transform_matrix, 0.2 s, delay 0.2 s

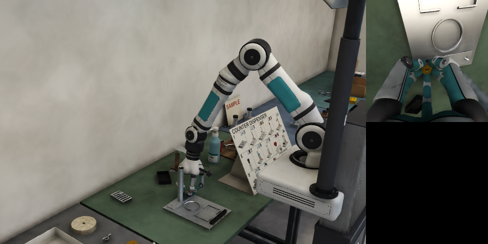R 491 160 31, 0 16 -99, 87 49 8, 18, tips 0 -18 147, 17 -6 147, 9 14 147, -10 13 147, -17 -5 146. Base. Camera -383 1390 943, 55 -75 -37, -80 -60 3
matrix: -0.497 0.868 0.002 0.491 0.857 0.490 0.162 0.160 0.139 0.082 -0.987 0.031; gripper: 0.018; thumb: 0.000 -0.018 0.147; index: 0.017 -0.006 0.147; middle: 0.009 0.014 0.147; ring: -0.010 0.013 0.147; little: -0.017 -0.005 0.146
base: 0.000 0.000 0.000

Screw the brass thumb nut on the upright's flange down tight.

matrix: -0.388 0.922 0.003 0.492 0.910 0.382 0.163 0.160 0.149 0.066 -0.987 0.032; gripper: 0.003; thumb: 0.000 0.002 0.135; index: -0.008 0.003 0.129; middle: -0.006 -0.009 0.129; ring: 0.006 -0.008 0.129; little: 0.008 0.001 0.129
